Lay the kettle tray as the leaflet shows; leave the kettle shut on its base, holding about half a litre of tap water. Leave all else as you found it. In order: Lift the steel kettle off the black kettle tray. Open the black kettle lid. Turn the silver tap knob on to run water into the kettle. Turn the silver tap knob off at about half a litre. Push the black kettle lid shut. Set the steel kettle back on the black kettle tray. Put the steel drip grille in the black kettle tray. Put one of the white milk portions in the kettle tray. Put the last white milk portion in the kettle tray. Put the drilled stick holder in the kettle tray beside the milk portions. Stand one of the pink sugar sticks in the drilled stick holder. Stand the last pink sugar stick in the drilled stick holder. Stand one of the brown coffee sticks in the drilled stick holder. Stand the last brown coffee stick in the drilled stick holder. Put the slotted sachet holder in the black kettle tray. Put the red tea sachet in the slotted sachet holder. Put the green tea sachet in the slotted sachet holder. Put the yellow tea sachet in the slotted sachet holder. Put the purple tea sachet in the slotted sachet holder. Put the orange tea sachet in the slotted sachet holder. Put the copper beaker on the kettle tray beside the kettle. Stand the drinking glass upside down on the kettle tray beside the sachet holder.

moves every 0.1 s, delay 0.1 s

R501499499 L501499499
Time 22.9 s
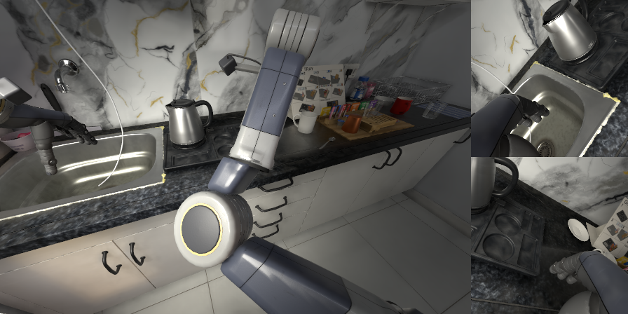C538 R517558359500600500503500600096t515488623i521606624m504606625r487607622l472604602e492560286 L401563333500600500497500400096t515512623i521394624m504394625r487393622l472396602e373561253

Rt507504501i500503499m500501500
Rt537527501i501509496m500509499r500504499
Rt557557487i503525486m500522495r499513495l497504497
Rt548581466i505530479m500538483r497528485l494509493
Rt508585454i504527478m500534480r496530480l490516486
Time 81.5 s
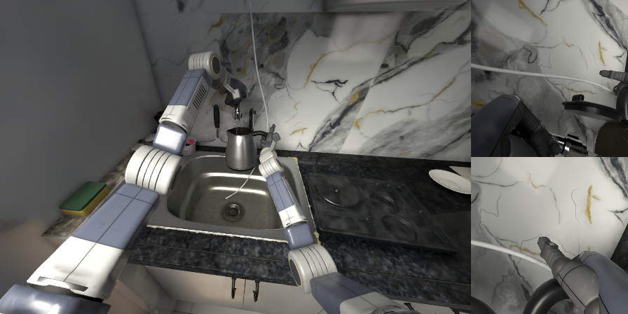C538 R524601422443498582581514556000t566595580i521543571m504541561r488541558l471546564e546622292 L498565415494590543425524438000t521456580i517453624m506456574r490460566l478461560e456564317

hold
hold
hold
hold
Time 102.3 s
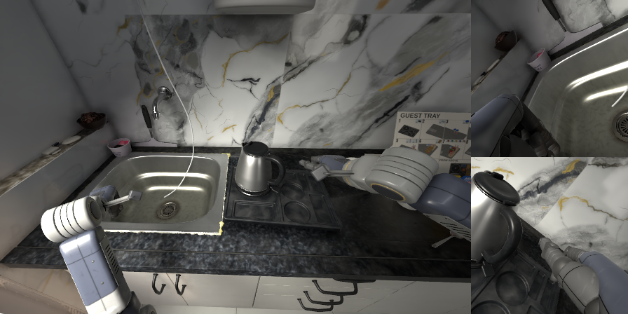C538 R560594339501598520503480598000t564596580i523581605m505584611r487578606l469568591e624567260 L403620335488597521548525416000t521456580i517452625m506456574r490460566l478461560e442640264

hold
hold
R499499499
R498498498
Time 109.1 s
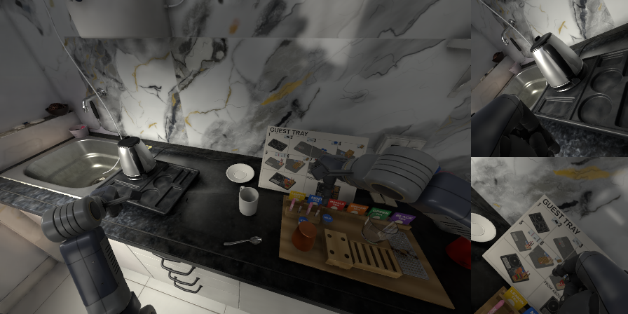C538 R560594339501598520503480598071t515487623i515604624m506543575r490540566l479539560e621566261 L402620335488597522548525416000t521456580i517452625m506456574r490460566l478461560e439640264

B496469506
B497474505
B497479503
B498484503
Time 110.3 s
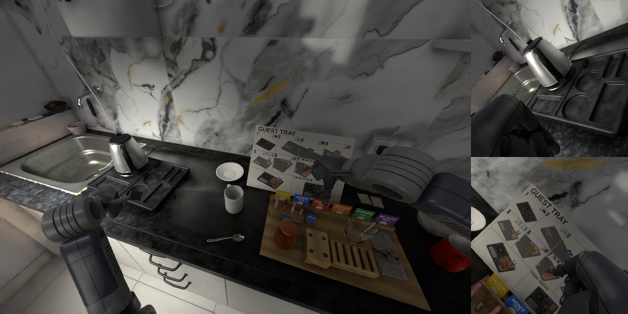C538 R560593339501598520503480598071t515487623i515604624m506543575r490540566l479539560e624566261 L403620335488597522548525416000t521456580i517452625m506456574r490460566l478461560e442640264

hold
hold
R511505499500495499500t500511502i500493501
R525511498499490499500t500516502i500488501
R538516498498486499500i500489500
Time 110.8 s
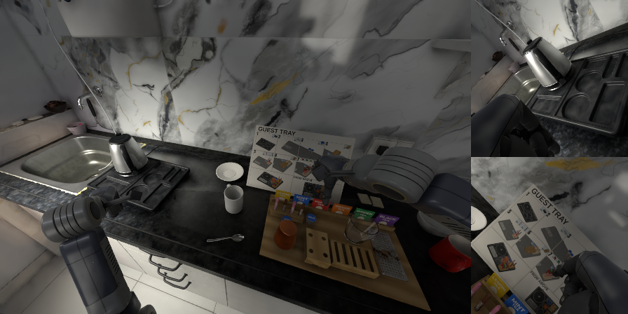C538 R562594339501598520500480598068t515490623i515601625m506543575r490540566l479539560e625568258 L403620335488597521548525416000t521456580i517452625m506456574r490460566l478461560e442640264

R545520498498483498500i500493498e502526457
R548522498498482498500i500491488e498523464
R547521498498481498500t500500497i501488482e496522474
R545521497498481497500t500505493i501491485e496519483
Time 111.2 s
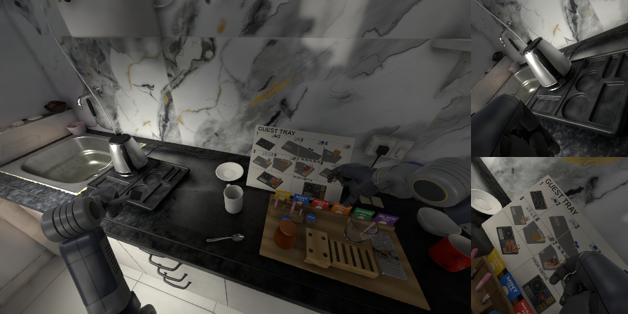C538 R580603338498599516477484596045t515504625i515586622m506543575r490540566l479539560e625579241 L402620335488597522548525416000t521456580i517452625m506456574r490460566l478461560e442640264

R544522495498481497500t500510485i501491493
R542521493497481497500t500510484i500497499
R539521491498481497500t500510489i500496500
R537521488498481497500t500503499i501497499m501500499
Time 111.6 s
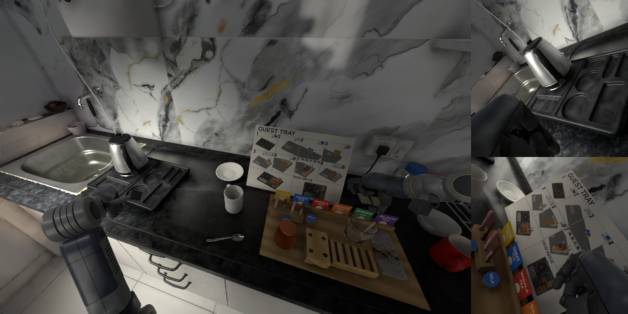C538 R600613337497599512450488586029t516514611i516573608m506543575r490540566l479539560e624587236 L403620335488597521548525416000t521456580i517452625m506456574r490460566l478461560e442640264

R535521486497481498500t500507501i502489497m501500497r500500498l500501498e499504507
R532521484497481498500t501503498i500499500m500500499r500500499l501500500e501498509
R530521481497481497500t501509495i501494498m500500499r500500498l501500499
R528521479498481497500t500495498i499505501m500500501r500500501l500500501
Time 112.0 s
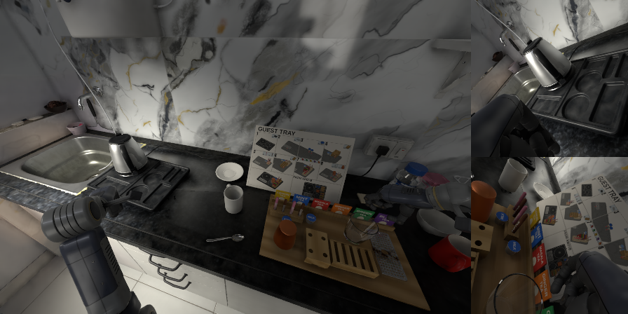C538 R615622331497600507428492569018t516522608i518566606m506544573r490540565l479539559e623590238 L402620335488597522548525416000t521456580i517452625m506456574r490460566l478461560e442640264

R526521478498481498500t500499500i499503501m500500501
R526521478497481498500i499505502
R525522479497482497500
R522531481497485497500e500498513
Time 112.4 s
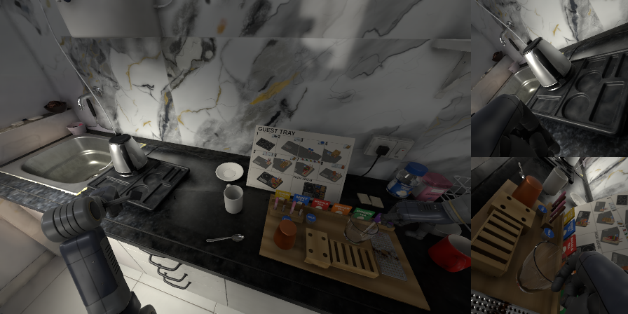C538 R628632322498600503411496546020t516522606i517570607m506543574r490540566l478539560e623590243 L402620335488597522548525416000t521456580i517452625m506456574r490460566l478461560e442640264

R516538485498488498500e498504513
R508537491499493499500e497509511
R502530497
R499516499
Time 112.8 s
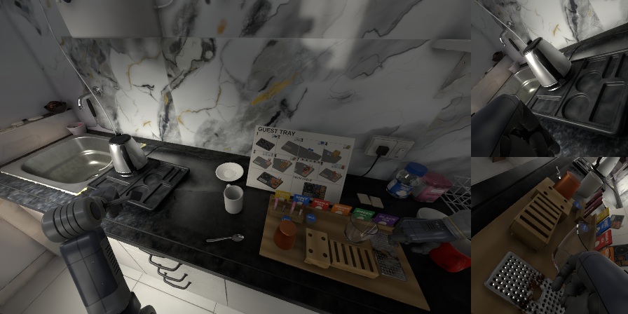C538 R635648315499600500404500530020t517523606i517571608m506543574r490540566l478539560e622591247 L402620335488597522548525416000t521456580i517452625m506456574r490460566l478461560e442640264

R499505499
R499499499
hold
hold
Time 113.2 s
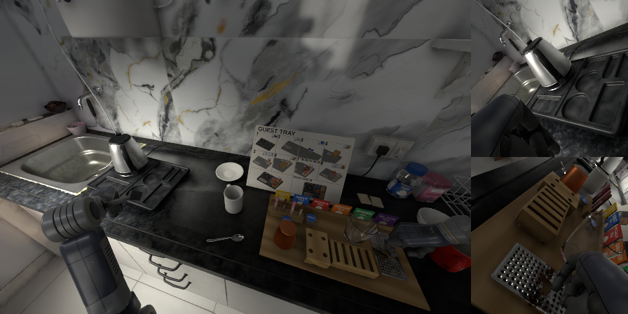C538 R635652315500600500404500529020t517523606i517571608m506543574r490540566l478539560e621593248 L402620335488597522548525416000t521456580i517452625m506456574r490460566l478461560e442640264

hold
R495503501500501500500
R492508502
R493511501
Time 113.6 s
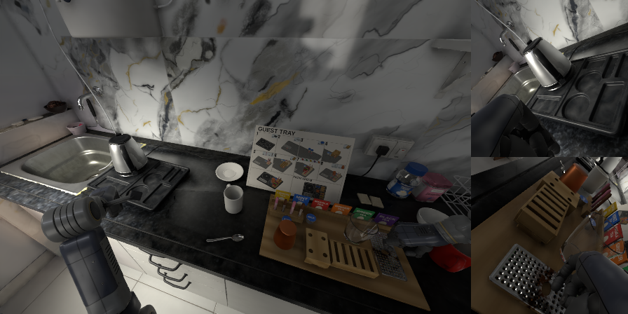C538 R634653316500600500405500530020t517523606i517571608m506543574r490540566l478539560e621594248 L402620335488597522548525416000t521456580i517452625m506456574r490460566l478461560e442640264

R497511500
R499509499
R499506499
hold
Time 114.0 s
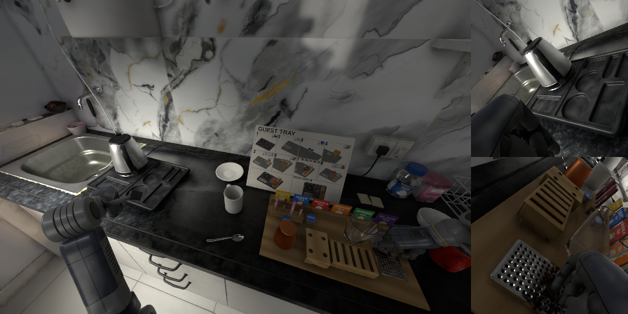C538 R633658316500600500405500530020t517523606i517571608m506543574r490540566l478539560e620596248 L402620335488597521548525416000t521456580i517452625m506456574r490460566l478461560e442640264

R499500499
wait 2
Rt501505500i501495500
hold
Ri501495500
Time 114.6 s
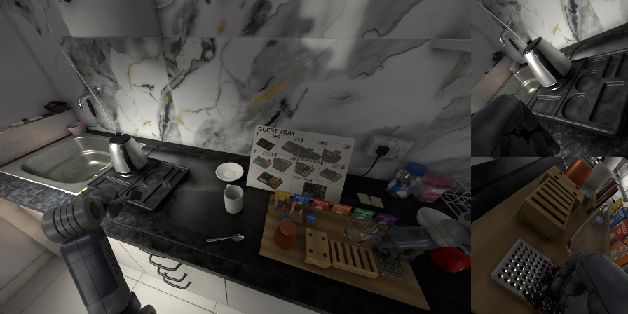C538 R633658316500600500405500530016t517525606i517568608m506543574r490540566l478539560e620596249 L402620335488597522548525416000t521456580i517452625m506456574r490460566l478461560e442640264

Rt500502500i500495500
Rt499497500
Ri500495500
Rt500497500i501495500
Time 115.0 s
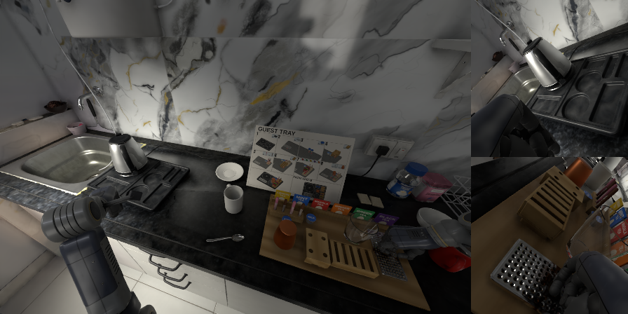C538 R633658316500600500405500530013t517526607i518564608m506543574r490540566l478539560e620597249 L403620335488597522548525416000t521456580i517452625m506456574r490460566l478461560e442640264

Ri501495500
Rt500502499i500499499
Rt500505499i500498498m500500499r500500498l501500498
Ri500498498m500500497r500500497
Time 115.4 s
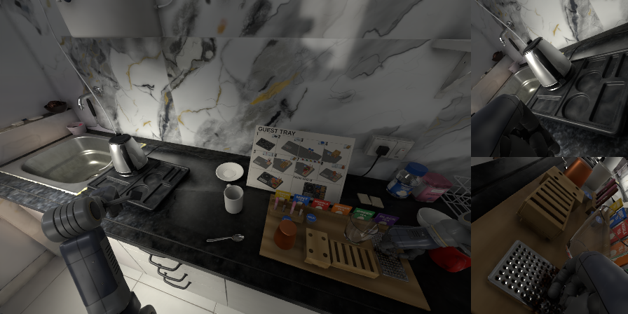C538 R633658316500600500405500530012t517525606i518561608m506543574r490540566l478539560e620596249 L403620335488597522548525416000t521456580i517452625m506456574r490460566l478461560e442640264

Rt501505499i501495498r500500497l501500497
R499498500t501504498i501493497m500500497r500500497
R499493500i502492497m500500497r500500497l500500498
R499486500t500504497i501491496m500500497r500500497l500500498
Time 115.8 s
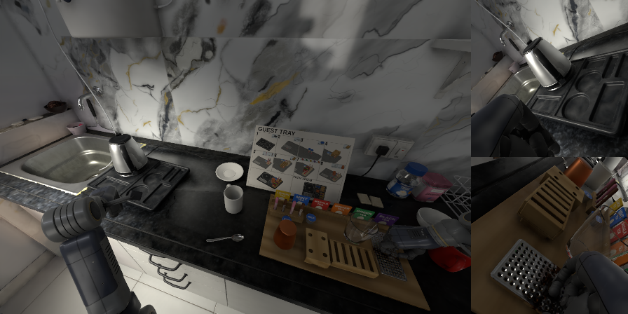C538 R633658316500600500405500530011t518527607i518563608m506544570r490540562l479539556e620596249 L402620335488597522548525416000t521456580i517452625m506456574r490460566l478461560e442640264

R499481499
R499475498t499506497i502490495m500500497r500501498l501501498e505488496
R499465499e506484495
R499459499t499507496i502488494m500500497r500501498l500501498e505483495
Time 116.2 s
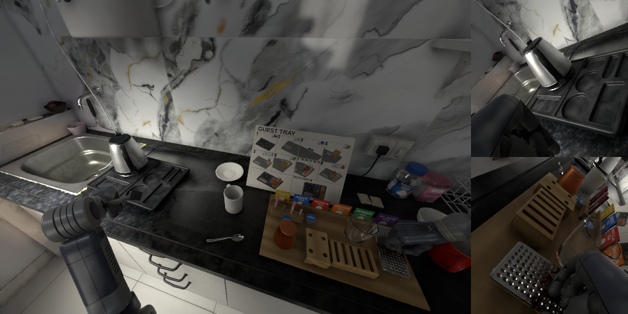C538 R633648316500600500405500530011t518528607i518563609m506544567r490541560l479540554e621593247 L402620335488597522548525416000t521456580i517452625m506456574r490460566l478461560e442640264

R498457499e505482497
R499461499i502489494m500501498r500501498l500501498
R499467500
R499477499
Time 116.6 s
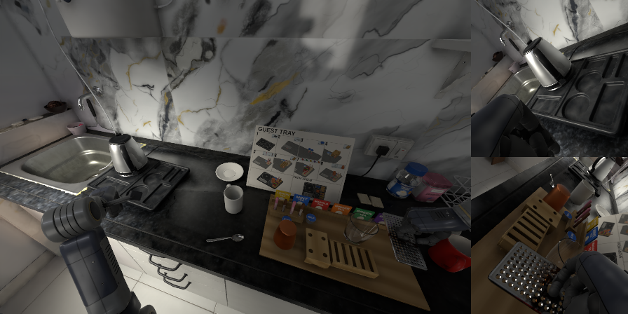C538 R633631316500600500405500530011t518528608i518563609m506544564r490542557l479541552e624586245 L402620335488597522548525416000t521456580i517452625m506456574r490460566l478461560e442640264

R498489499m500501499r499501499
hold
hold
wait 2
B501502500
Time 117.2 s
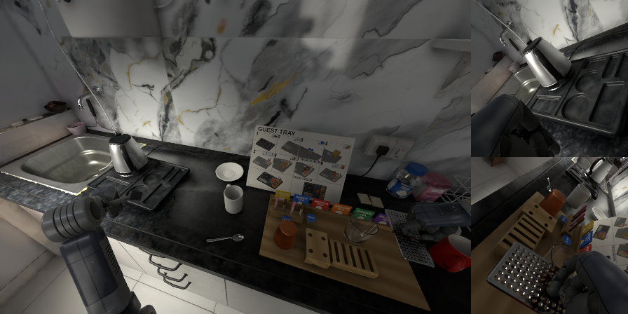C538 R633627316500600500405500530011t517528608i519563609m506545563r490543556l478541551e624584246 L402620335488597521548525416000t521456580i517452625m506456574r490460566l478461560e442640264

B502508500
B504516500
B506524499
B508532499
